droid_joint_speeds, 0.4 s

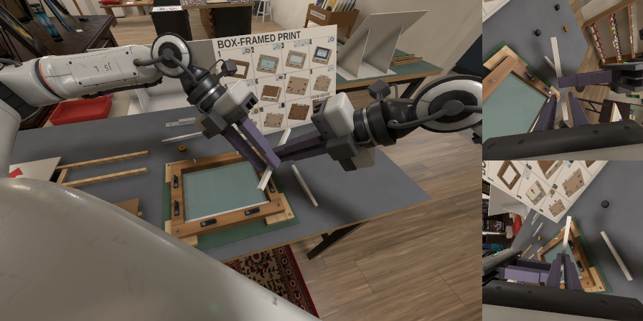R joints 101 32 -99 107 -65 42 66, 420 74 120, 0 71 -71, 0 -71 -71, 8. L joints 84 64 -79 121 -62 59 51, 380 88 124, 0 -71 -70, 1 -70 71, 30. Torso joints 308. Base. Camera 139 34 423, 58 28 -77, 44 -90 0

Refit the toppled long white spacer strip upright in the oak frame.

[0.10, -0.11, -0.03, -0.07, 0.01, 0.13, 0.09, 0.94, 0.12, 0.14, 0.12, -0.07, 0.18, 0.29, -0.06, 0.77, 0.000, 0.000, 0.000, 0.000]
